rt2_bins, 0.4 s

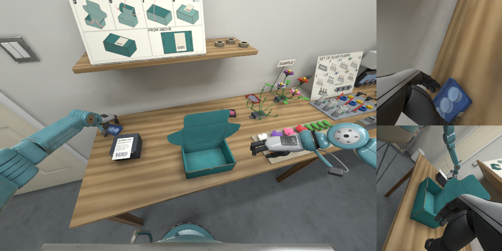R 394 -289 143, 20 9 -98, 21 97 14, 39, tips 15 19 125, 21 74 125, 4 74 125. L 632 456 21, 6 25 -97, -97 24 0, 92, tips 15 7 124, 21 -100 126, 4 -100 125. Base. Head 0 48. Camera 146 0 585, 67 0 -74, 0 -100 0

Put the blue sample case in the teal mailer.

0 128 128 128 128 128 128 151 128 128 128 128 128 128 128 128 128 128 128 127 128 128 128 46 128 121 128 128 134 128 128 135 128 128 128 128 128 128
